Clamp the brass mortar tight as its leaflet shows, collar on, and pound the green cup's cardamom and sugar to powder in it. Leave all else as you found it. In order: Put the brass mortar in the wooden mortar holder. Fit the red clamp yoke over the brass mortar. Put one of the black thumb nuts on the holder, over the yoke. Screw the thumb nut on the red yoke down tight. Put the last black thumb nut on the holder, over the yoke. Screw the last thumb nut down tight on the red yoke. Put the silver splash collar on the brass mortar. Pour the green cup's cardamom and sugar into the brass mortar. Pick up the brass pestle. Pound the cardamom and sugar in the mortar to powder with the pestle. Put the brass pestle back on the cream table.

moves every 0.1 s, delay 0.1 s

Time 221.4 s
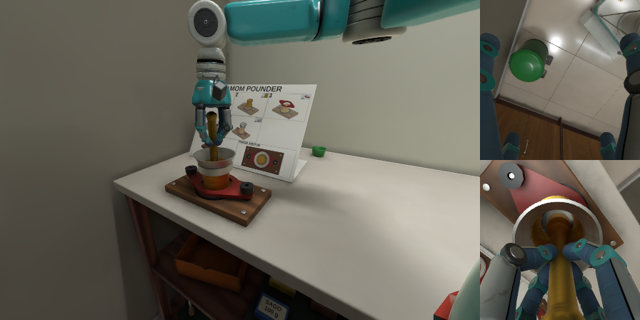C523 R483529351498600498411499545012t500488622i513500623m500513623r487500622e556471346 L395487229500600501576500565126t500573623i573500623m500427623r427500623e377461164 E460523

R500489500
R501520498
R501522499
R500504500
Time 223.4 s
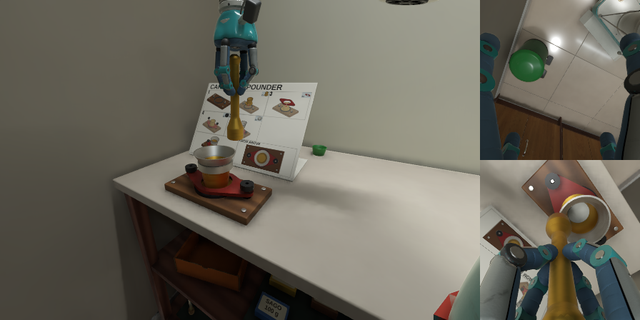C523 R496502352498600498411499545012t500488622i513500623m500513623r487500622e568458343 L395486229500600500576500565126t500573623i573500623m500427623r427500623e377460164 E460523

R542509503
R544527503
R543536502499500500500
R542537502
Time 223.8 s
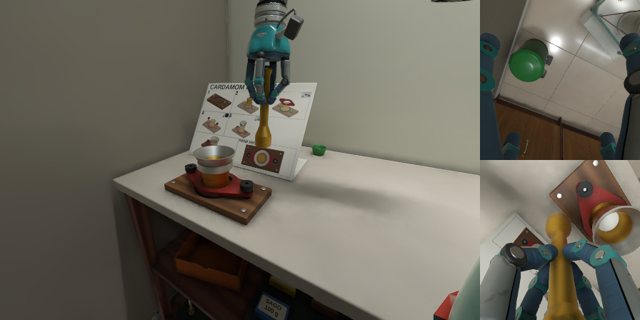C523 R514509354498600498411499545012t500488622i513500623m500513623r487500622e584458339 L395486229500600500576500565126t500573623i573500623m500427623r427500623e377460164 E460523

R541536502
R538535502
R528532501
R517527500
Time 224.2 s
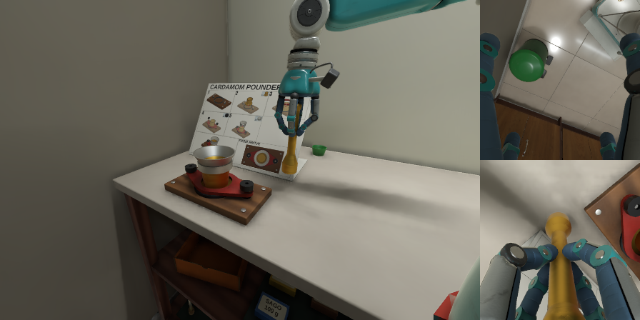C523 R530525355498600497411499545012t500488622i513500623m500513623r487500622e598460333 L395486229500600500576500565126t500573623i573500623m500427623r427500623e377460164 E460523

R507521500
R502516499
R500511499
R501506499
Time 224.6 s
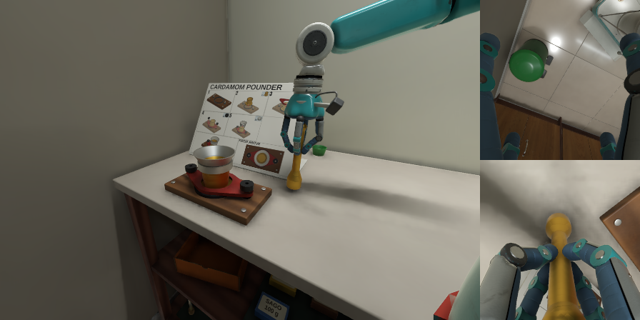C523 R534536355498600497411499545012t500488622i513500623m500513623r487500622e600463332 L395486229500600500576500565126t500573623i573500623m500427623r427500623e377460164 E460523

R500501500
hold
hold
R501500499t500524483i466500472m500465472r532500474
R501499499t500509495i486500493m500486493r513500493
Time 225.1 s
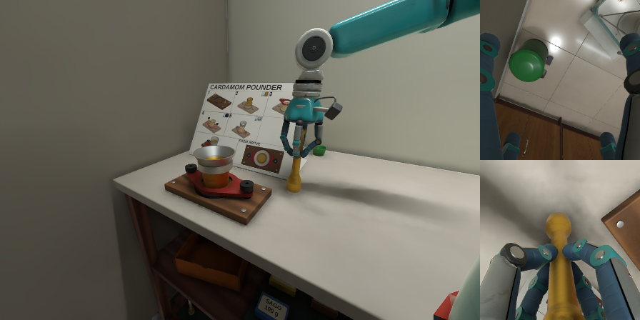C523 R534538356498600497411499545012t500488622i513500623m500513623r487500622e600464333 L395486229500600500576500565126t500573623i573500623m500427623r427500623e377460164 E460523

Rt500499500i501500500m500501500r499500500
Rt500498500i502500500m500502500r498500500
R500499500t500497500i503500500m500503500r497500500
R500498500t500497500i503500500m500503500r497500500
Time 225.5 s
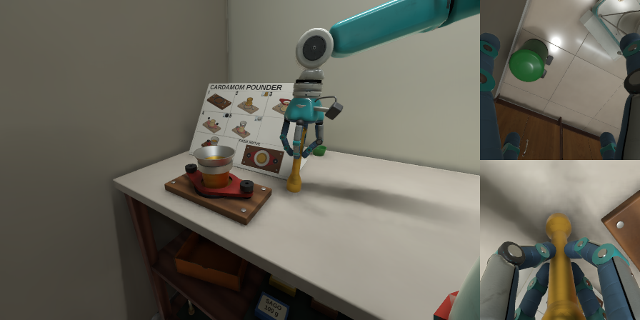C523 R534538355498600497411499545017t500485623i515500624m500515623r485500622e600464333 L395486229500600500576500565126t500573623i573500623m500427623r427500623e377460164 E460523

R500490500t500487500i513500499m500513500r487500500
R500479500t500484500i516500499m500515499r485500500
R500466499t500487500m500513500r487500501
R500457499t500494500i508500500
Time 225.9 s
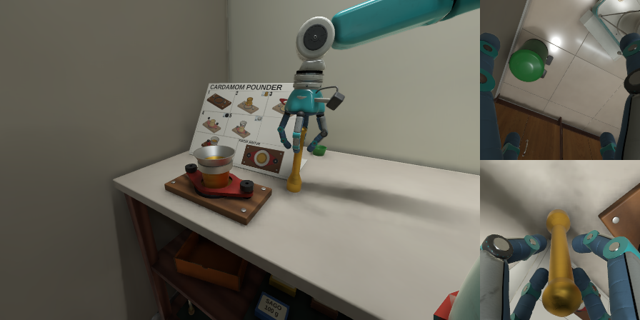C523 R534532356498600497411499545041t500472623i527500623m500526623r474500622e601462332 L395486229500600500576500565126t500573623i573500623m500427623r427500623e377460164 E460523

R500453500e503484494
R500455500
R501465500r499500500
R501476500
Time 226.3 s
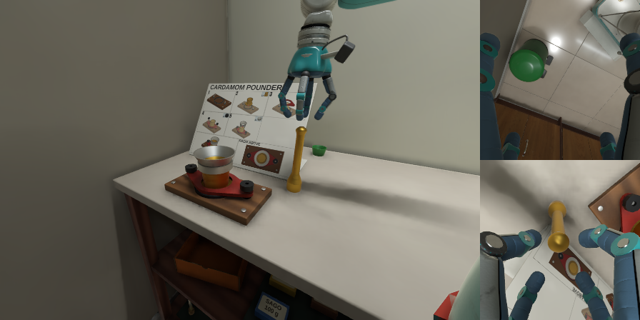C523 R534515356498600497411499545049t500469623i532500623m500531623r469500623e602456330 L395486229500600500576500565126t500573623i573500623m500427623r427500623e377460164 E460523

R500487499
hold
hold
hold
hold
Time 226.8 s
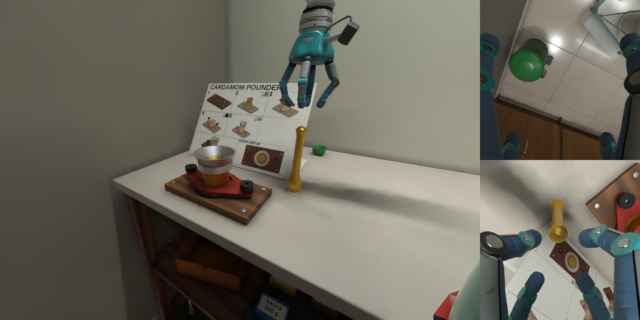C523 R534509355498600497411499545050t500468623i532500623m500531623r468500623e602455329 L395486229500600500576500565126t500573623i573500623m500427623r427500623e377460164 E460523

hold
R500499500
R500500500
hold
R501499500
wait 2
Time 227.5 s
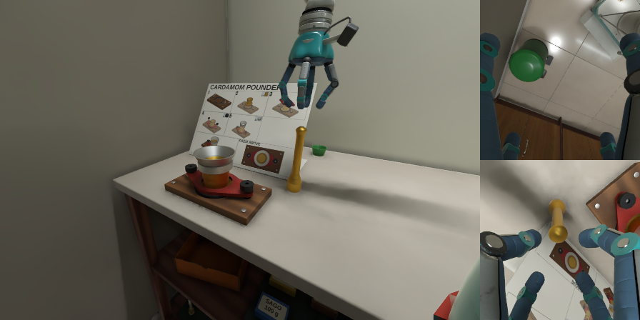C523 R534509356498600497411499545050t500468623i532500623m500531623r468500623e602455329 L395486229500600500576500565126t500573623i573500623m500427623r427500623e377460164 E460523

hold
hold
hold
hold
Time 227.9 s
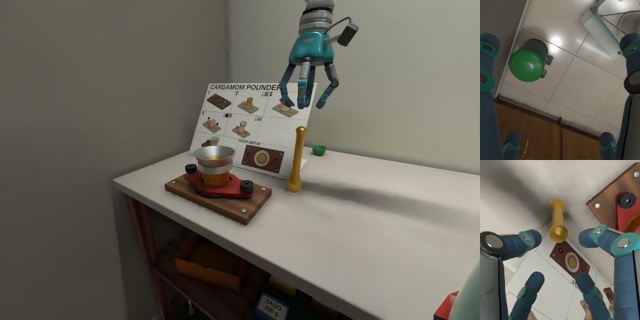C523 R534509356498600497411499545050t500468623i532500623m500531623r468500623e602455329 L395486229500600500576500565126t500573623i573500623m500427623r427500623e377460164 E460523

hold
hold
hold
hold
